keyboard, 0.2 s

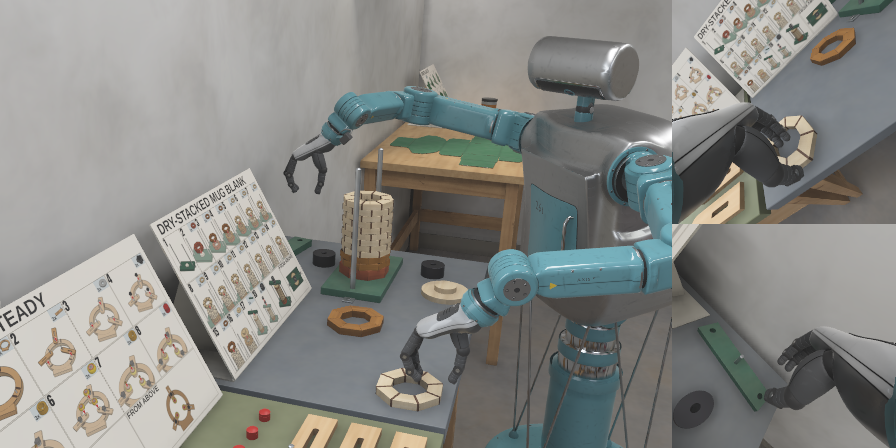R -55 480 1729, 0 100 0, -98 0 18, 41, tips 15 19 125, 21 75 125, 4 75 125. L 189 612 1074, 0 100 1, 97 0 -25, 42, tips 15 -18 124, 21 -75 125, 4 -75 126. Base. Camera 652, 1 31 95, 100 -4 0

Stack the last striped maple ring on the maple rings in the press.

R> x1 L> f1 s2 x1
